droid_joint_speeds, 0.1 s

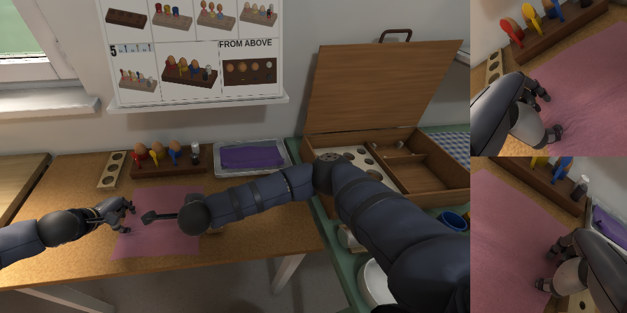R joints 65 13 -101 104 -155 85 -72, 461 49 16, 1 11 -99, 99 -11 0, 20, tips 15 24 126, 16 75 126, 7 43 74, -10 41 66, -21 39 60. L joints 73 65 -108 112 30 -33 76, 494 242 15, 0 -19 -98, -99 14 -3, 27, tips 15 -18 123, 15 -77 126, 6 -43 74, -10 -40 66, -21 -39 60. Torso joints 664. Base. Head -12 46. Camera 126 -17 617, 68 -14 -72, -21 -98 0

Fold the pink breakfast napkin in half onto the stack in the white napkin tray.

[0.01, 0.00, 0.01, -0.01, 0.01, 0.00, -0.01, 0.94, 0.000, 0.000, 0.000, 0.000, 0.000, 0.000, 0.000, 0.000, 0.000, 0.000, 0.000, 0.000, 0.000, 0.000, 0.000, 0.00, 0.00, 0.00, -0.01, 0.00, 0.01, 0.00, 0.64, 0.000, -0.005, 0.017, 0.000, 0.000, 0.000, 0.000, 0.000, 0.000, 0.000, 0.000, 0.000, 0.000, 0.000, 0.000, 0.000, 0.000, 0.000, 0.00, 0.00, 0.00]
